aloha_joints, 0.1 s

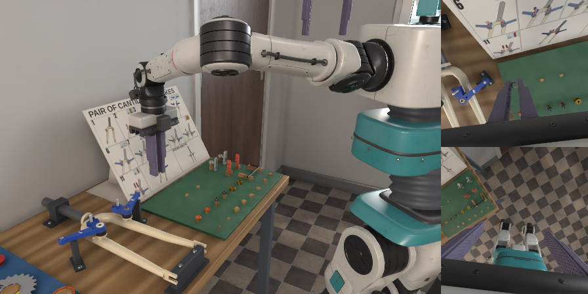R joints 150 -8 -115 61 -24 98 -120, 365 73 470, 0 0 -100, 0 -100 0, 128. L joints 50 107 -68 92 100 -73 21, 277 631 118, 0 0 -100, 56 -83 0, 16. Torso joints 386. Base. Camera -550 754 513, 87 -32 -37, -34 -94 1
[0.876, 1.860, -1.191, 1.614, 1.750, -1.268, 0.362, 0.12, 2.615, -0.146, -1.999, 1.060, -0.420, 1.707, -2.098, 1.00, 0.386, 0.000, 0.000, 0.000]

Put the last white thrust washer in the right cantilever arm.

[0.876, 1.931, -1.268, 1.509, 1.835, -1.236, 0.212, 0.00, 2.615, -0.146, -1.999, 1.059, -0.421, 1.707, -2.098, 1.00, 0.386, 0.000, 0.000, 0.000]
